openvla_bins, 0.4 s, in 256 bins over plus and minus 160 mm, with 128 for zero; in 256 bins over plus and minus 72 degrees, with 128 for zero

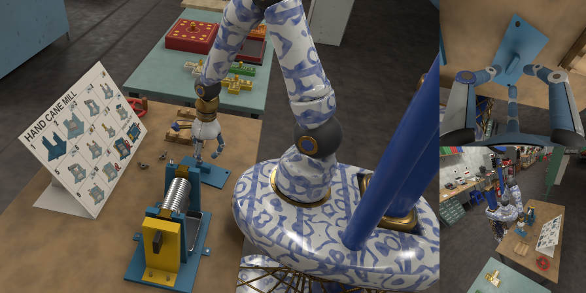R -50 27 1089, -7 76 64, 38 -58 72, 44, tips 0 -30 147, 26 15 146, -26 15 146. Base. Camera 807, 8 -76 -65

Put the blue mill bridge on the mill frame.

127 145 146 128 128 128 76 128 129 128 128 128 128 128 128 128 128 128 128
